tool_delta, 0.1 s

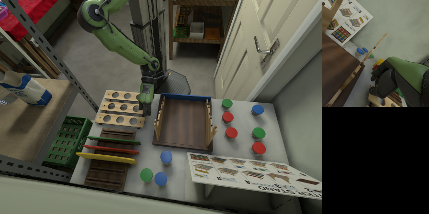R -101 663 380, -13 94 -32, -12 -34 -94, 15, tips 15 32 125, 24 62 125, 6 61 126, -10 40 66. Base. Camera 741, -5 85 52, 100 6 0

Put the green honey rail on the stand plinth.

R500500499500500500499t500499499i500500500m500500500r500501500 B500500500
